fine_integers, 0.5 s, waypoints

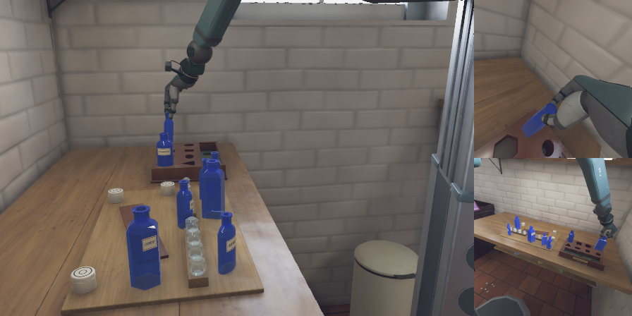R 716 -298 946, 17 17 -97, 71 -70 0, 9, tips 15 30 124, 15 64 125, 7 44 68. Camera 145 840 1159, 28 -92 -28, -96 -29 0
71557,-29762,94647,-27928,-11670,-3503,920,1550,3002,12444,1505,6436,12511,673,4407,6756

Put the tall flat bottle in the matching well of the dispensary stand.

71908,-28852,93616,-27804,-11907,-3483,0,1505,3398,12348,1542,6018,12417,664,4406,6743
